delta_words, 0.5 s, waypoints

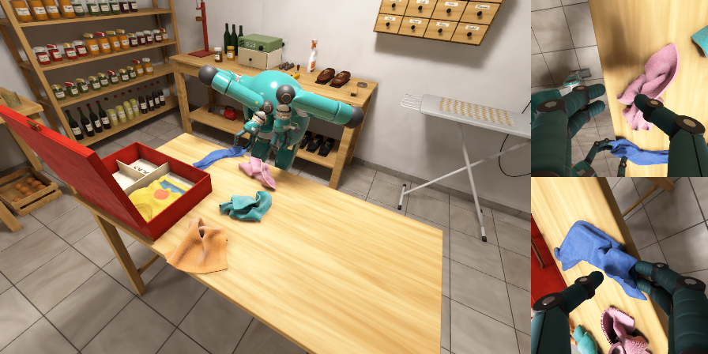R -96 679 1066, -53 78 -33, 66 63 41, 38, tips 0 -28 145, 12 27 146, -12 27 146. L 90 575 909, 0 100 1, -65 1 -76, 35, tips 0 27 145, 12 -25 147, -12 -26 147. Base. Camera 714, 3 63 78, 100 -5 0

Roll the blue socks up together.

R left 10 up 1 near 1 tipaway 1 cw 11 tipright 3 open 1t500500500i500500500m500500500 L close 1t500500500i500500500m500500500 B500500500
